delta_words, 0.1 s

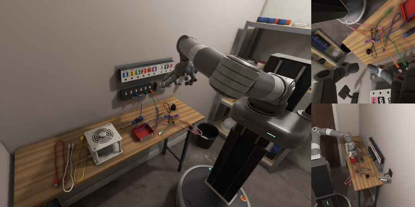R 208 412 872, 15 93 34, -99 12 9, 19, tips 0 -23 158, 30 125 157, 0 20 160, -30 125 156. Base. Camera 1562, 4 55 84, 100 -7 0

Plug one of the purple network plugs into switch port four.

R right 2 down 54 away 17 tipaway 2 cw 13 tipleft 3 close 1t500500500i500500500m500500500r500501499 B500500500
